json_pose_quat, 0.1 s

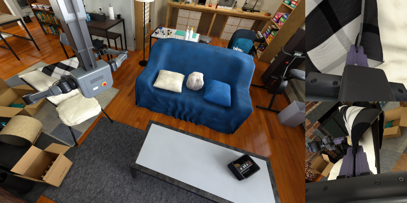R 592 -232 362, 27 94 -21, 87 -34 -36, 7. L 565 117 253, 88 -40 -25, -26 3 -96, 3. Base. Camera -1101 379 1310, 43 -52 -74, -73 -69 5
{"right": {"position": [0.592, -0.232, 0.362], "rotation": [0.465, -0.699, -0.341, -0.423], "gripper": 0.007}, "left": {"position": [0.565, 0.117, 0.253], "rotation": [0.311, -0.455, 0.648, -0.526], "gripper": 0.003}, "base": [0.000, 0.000, 0.000]}

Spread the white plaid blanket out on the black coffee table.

{"right": {"position": [0.586, -0.241, 0.385], "rotation": [0.484, -0.712, -0.277, -0.428], "gripper": 0.000}, "left": {"position": [0.568, 0.118, 0.290], "rotation": [0.292, -0.419, 0.693, -0.509], "gripper": 0.001}}
